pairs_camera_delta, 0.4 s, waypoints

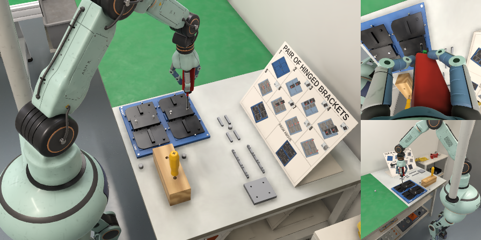R 21 -132 1421, 3 69 72, 91 28 -30, 35, tips 0 -19 144, 28 8 145, -24 13 145. Base. Camera 1927, -1 -67 -74

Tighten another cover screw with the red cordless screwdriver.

position x=-1 y=-1 z=-1 rotation rx=+0.0 ry=-6.4 rz=-6.4 grip=-15 thumb thumb_x=+2 thumb_y=+14 thumb_z=-6 index index_x=-44 index_y=+3 index_z=-21 middle middle_x=+25 middle_y=-32 middle_z=-24 | base forward=+0 left=+0 turn_left=+0.0
